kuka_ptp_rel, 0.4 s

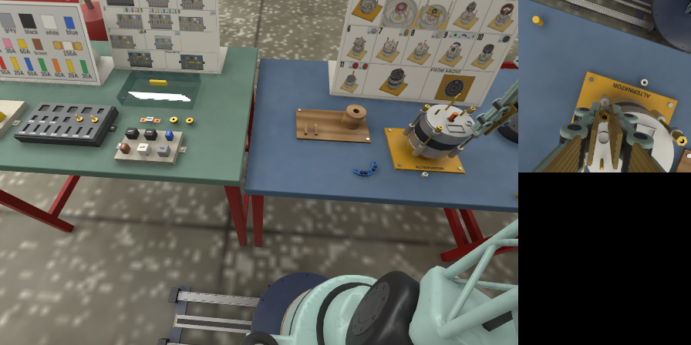R joints 36 21 118 0 40 -46, 526 -367 976, 0 0 -100, -17 99 0, 12. Torso joints 28. Base. Camera 49 214 1443, 53 3 -85, 7 -100 0

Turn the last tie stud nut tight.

PTP_REL {A1 0.01, A2 0.03, A3 -0.05, A4 0.01, A5 0.08, A6 35.43}
GRIP(8.4)
